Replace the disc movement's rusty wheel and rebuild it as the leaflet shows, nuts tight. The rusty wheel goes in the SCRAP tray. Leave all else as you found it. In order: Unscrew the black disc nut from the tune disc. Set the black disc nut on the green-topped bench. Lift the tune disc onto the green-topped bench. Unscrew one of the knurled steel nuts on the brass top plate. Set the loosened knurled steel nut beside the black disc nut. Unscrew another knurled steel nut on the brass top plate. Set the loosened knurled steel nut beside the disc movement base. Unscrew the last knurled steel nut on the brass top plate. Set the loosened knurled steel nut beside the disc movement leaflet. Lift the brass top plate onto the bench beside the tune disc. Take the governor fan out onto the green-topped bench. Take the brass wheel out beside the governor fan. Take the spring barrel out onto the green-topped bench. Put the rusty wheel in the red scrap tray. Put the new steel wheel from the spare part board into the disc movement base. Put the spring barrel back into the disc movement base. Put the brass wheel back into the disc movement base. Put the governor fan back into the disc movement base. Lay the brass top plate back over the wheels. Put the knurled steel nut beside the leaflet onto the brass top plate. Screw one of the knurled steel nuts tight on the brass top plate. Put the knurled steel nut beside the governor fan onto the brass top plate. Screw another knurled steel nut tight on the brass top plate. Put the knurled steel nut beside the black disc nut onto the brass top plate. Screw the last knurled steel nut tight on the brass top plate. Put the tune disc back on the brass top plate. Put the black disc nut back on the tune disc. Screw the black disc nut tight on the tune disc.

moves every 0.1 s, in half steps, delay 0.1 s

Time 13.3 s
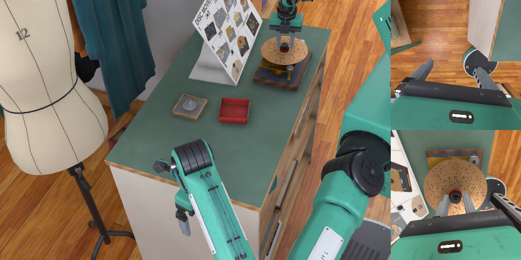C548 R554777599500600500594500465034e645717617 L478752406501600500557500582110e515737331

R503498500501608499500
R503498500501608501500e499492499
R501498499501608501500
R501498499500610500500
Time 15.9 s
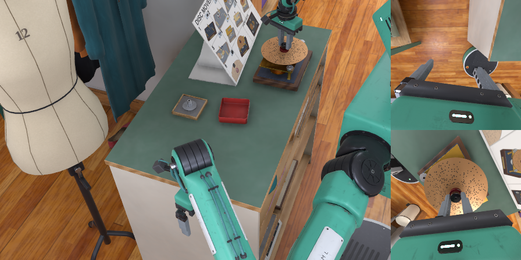C548 R553777599500600500433500574025e645711615 L478752406501600500557500582110e515737331

R501498499499392501500
R503498497499392501500e499506501
R503498497499392501500
R504498499499390501500e497504500
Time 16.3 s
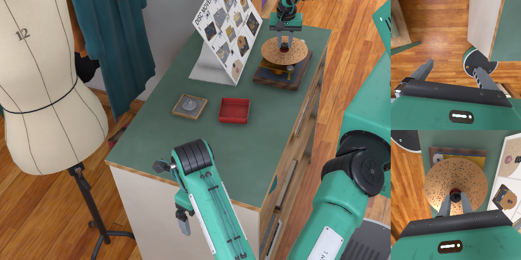C548 R553777599500600500400500507025e645713616 L478752407501600500557500582110e515737331

R504498499499390501500
R504498499499390501500
R506498497497392500500e499506501
R506498497497392500500
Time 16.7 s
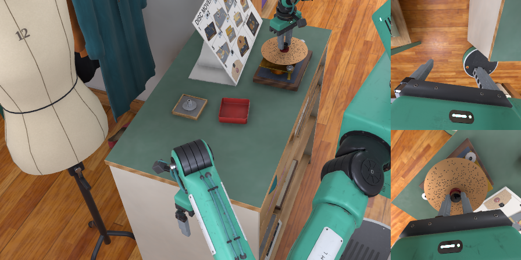C548 R553777599500600501428501431025e645715616 L477752406501600500557500582110e515737331

R507498499497392500500
R507498499497390500500e497504500
R506498500497392500500
R507498501499392499500
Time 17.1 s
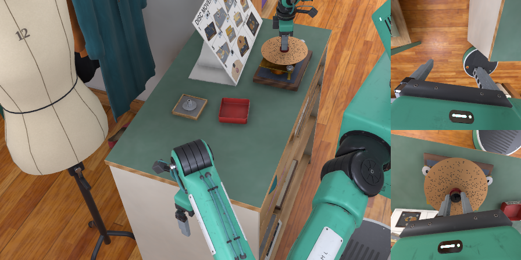C548 R553777599500600501503501400025e645716616 L477752406501600500557500582110e515737331

R507498501499390499500e501504501
R507498501499392499500
R506498503499392499500
R506498503499390499500e494502500
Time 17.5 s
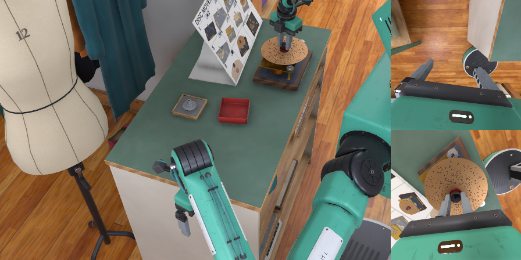C548 R553777599499600501576501435025e645717616 L477752406501600500557500582110e515737331

R506498503499392499500
R506498503499392499500
R504498504499390499500
R504498504500392500500e494500500
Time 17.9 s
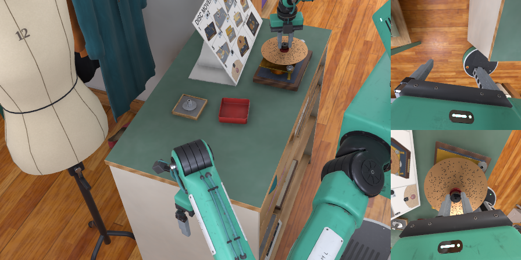C548 R553777598499600500599501513025e646718617 L478752406501600500557500582110e515737331

R504498504500390500500
R503498503500390500500
R503498503500392500500e494502500
R503498503500400500510
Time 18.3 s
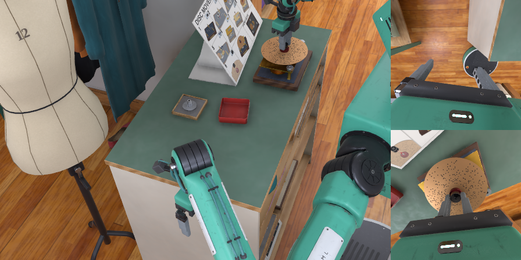C548 R553777599500600500557500582025e645719617 L478752406501600500557500582110e515737331

R501498501500436500509
hold
hold
R503500500500508500500
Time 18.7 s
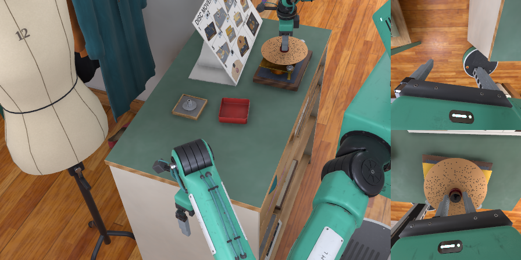C548 R553777599500600500512500599034e645720617 L478752406501600500557500582110e515737331

R503500500500546500500
R503498500500588500500e500496500
R503498500501606501500
R501498499501610501500e496492499
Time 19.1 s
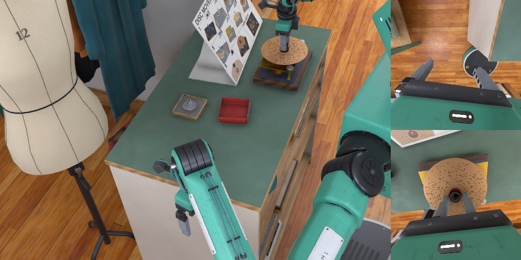C548 R553777599501600500544500590034e645719617 L478752406501600500557500582110e515737331

R501500499500608500500
R503498500500610500500
R503498500500608500500e499492499
R503498500500610500500
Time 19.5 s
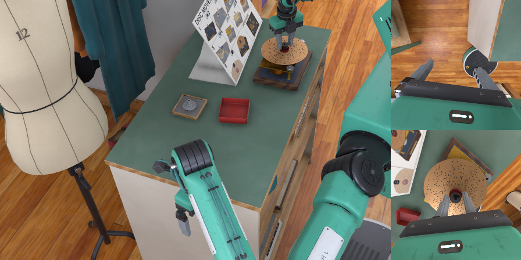C548 R553777599500600500596500527034e645719617 L478752406501600500557500582110e515737331

R503498500500610500500
R501498499500610500500
R501498499501608499500e497492500
R503500500501608499500
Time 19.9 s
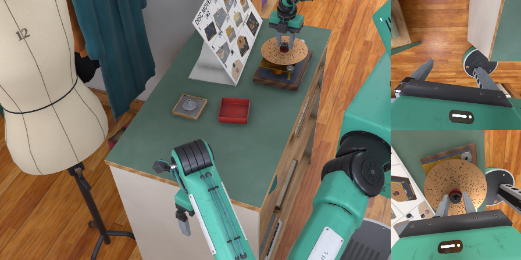C548 R553777599500600499584500446034e645718617 L478752406501600500557500582110e515737331

R503498500501608501500
R503500500501608501500e499494499
R501498499500610500500
R501498499500608500500
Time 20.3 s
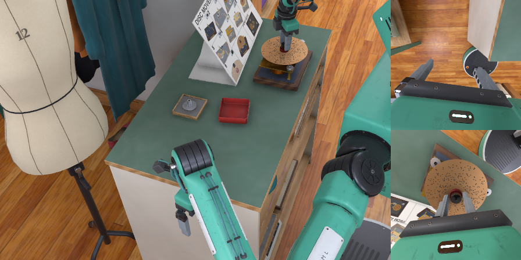C548 R554777599500600500517500401034e646716616 L478752406501600500557500582110e515737331

R503498500501608499500e496490499
R503498500501610499500
R501498499500610500500
R501500499500610500500e496492499
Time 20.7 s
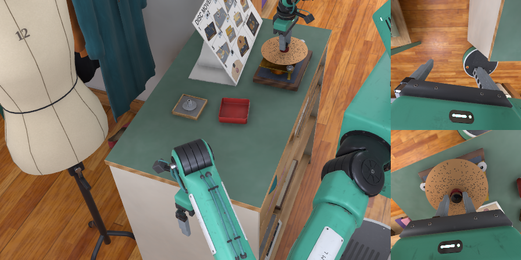C548 R554777599500600500439500421034e645715616 L478752406501600500557500582110e515737331

R503498500500608500500
R503498500501608499500
R503500500501610499500
R501500501501610499500e496490499
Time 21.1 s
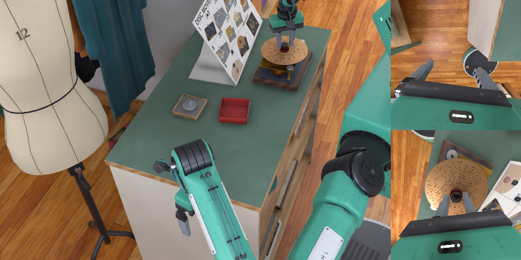C548 R554777599500600500400500492034e645713616 L478752406501600500557500582110e515737331

R503498500500610500500
R501498499500600500500
R501498499500562500500
R503498500500520500500
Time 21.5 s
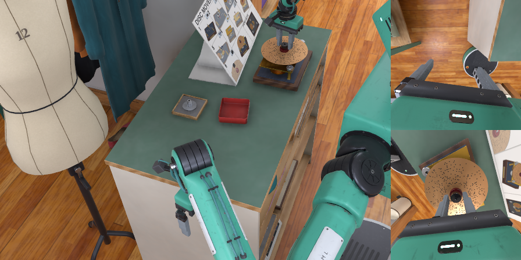C548 R553777599500600500426500567034e645712616 L478752406501600500557500582110e515737331

R503498500
R503498500500500500466
hold
hold
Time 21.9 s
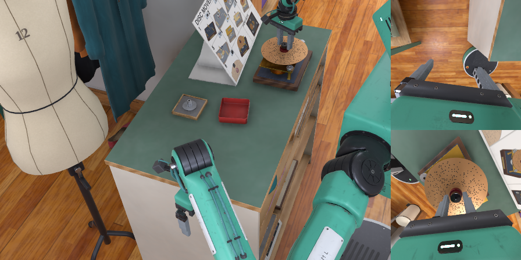C548 R553777599500600500433500574028e645712616 L478752406501600500557500582110e515737331

hold
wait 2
R501498499500454500500e497496500
R501498499500406500500
R501498499500392500500
